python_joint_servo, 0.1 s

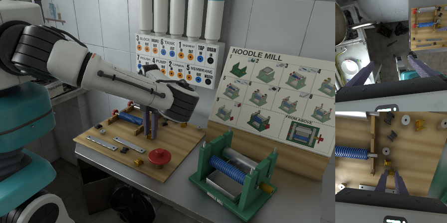R joints 53 50 -70 103 -114 86 54, 431 -249 35, 0 0 -100, -7 -100 0, 24. L joints 132 55 -95 116 -54 105 -115, 331 230 406, 0 0 -100, 0 -100 0, 128. Torso joints 401. Base. Camera -250 -695 578, 77 42 -47, 49 -87 2
right.servo_j([0.922, 0.867, -1.216, 1.798, -1.998, 1.509, 0.942])
right.gripper.move(0.024)
left.servo_j([2.312, 0.957, -1.663, 2.028, -0.950, 1.834, -2.005])
left.gripper.move(0.128)
torso.move(0.401)
base.move(0.000, 0.000, 0.000)

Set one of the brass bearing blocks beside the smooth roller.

right.servo_j([0.936, 0.878, -1.204, 1.816, -1.981, 1.531, 0.946])
right.gripper.move(0.000)
